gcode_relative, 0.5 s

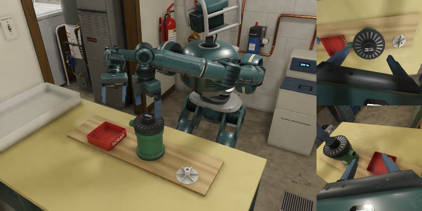R 490 -220 188, 68 46 -57, 55 -83 0, 72. L 515 -27 226, 1 0 -100, 31 95 0, 110. Base. Camera 1172 463 730, -71 -48 -52, -54 84 -4

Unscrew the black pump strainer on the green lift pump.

T2 G91 G1 X-2.3 Y0.0 Z-41.7 A0.2 B-0.5 C4.4 S67.8
